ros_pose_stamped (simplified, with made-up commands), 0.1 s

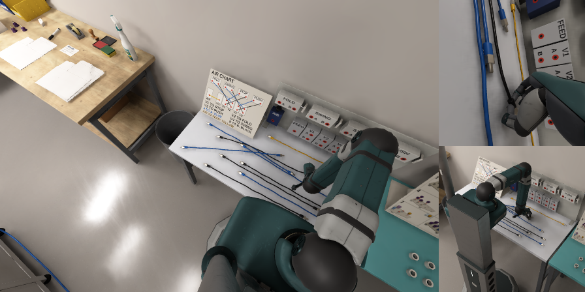R 519 -69 849, 22 -44 -87, 90 43 1, 3, tips 18 34 105, 18 60 107, 7 44 67. Base. Camera -6 204 1846, 38 22 -90, 50 -86 0
pose: {position: {x: 0.5194, y: -0.0695, z: 0.8486}, orientation: {x: 0.517, y: 0.818, z: -0.132, w: 0.215}}
gripper: {position: 0.0026}
thumb: {thumb_x: 0.0176, thumb_y: 0.0340, thumb_z: 0.1054}
index: {index_x: 0.0183, index_y: 0.0596, index_z: 0.1067}
middle: {middle_x: 0.0065, middle_y: 0.0437, middle_z: 0.0671}
base: {forward: 0.0000, left: 0.0000, turn_left: 0.000}

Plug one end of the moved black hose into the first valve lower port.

pose: {position: {x: 0.5209, y: -0.0698, z: 0.8478}, orientation: {x: 0.457, y: 0.830, z: -0.154, w: 0.282}}
gripper: {position: 0.0000}
thumb: {thumb_x: 0.0191, thumb_y: 0.0460, thumb_z: 0.0994}
index: {index_x: 0.0208, index_y: 0.0480, index_z: 0.1006}
middle: {middle_x: 0.0065, middle_y: 0.0437, middle_z: 0.0641}
